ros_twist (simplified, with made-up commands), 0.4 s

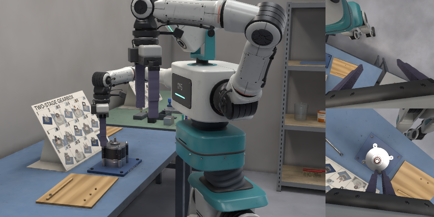R 364 -335 963, 0 0 -100, 12 99 0, 16. L 337 284 1225, 0 0 -100, 0 100 0, 128. Base. Camera 610 1371 1450, -27 -94 -20, -96 28 0

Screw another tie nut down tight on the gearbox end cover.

right_twist: {linear: {x: 0.001, y: 0.000, z: 0.001}, angular: {x: 0.01, y: 0.00, z: 0.11}}
right_gripper: {position: 0.000}
left_twist: {linear: {x: 0.000, y: 0.000, z: 0.000}, angular: {x: 0.00, y: 0.00, z: 0.00}}
left_gripper: {position: 0.128}
cmd_vel: {linear: {x: 0.000, y: 0.000}, angular: {z: 0.000}}
